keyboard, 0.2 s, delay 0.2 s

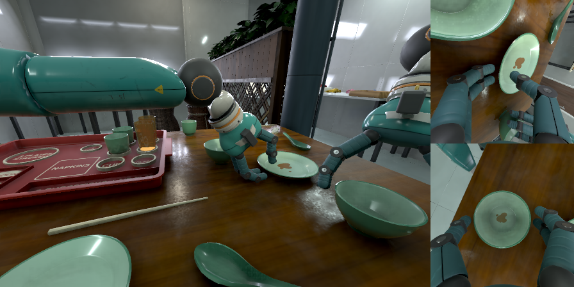R 230 157 192, -38 87 -32, -64 0 77, 110, tips 0 -64 146, 12 63 147, -12 63 147. L 114 180 335, 59 76 27, 69 -65 32, 25, tips 0 22 145, 12 -21 146, -12 -21 147. Base. Head 0 21. Camera 957, 0 35 94, 100 0 0

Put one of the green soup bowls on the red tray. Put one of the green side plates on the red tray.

R> f1 x25 thumb 0 4 0 index 0 -4 0 middle 0 -4 0 L> f1 x10
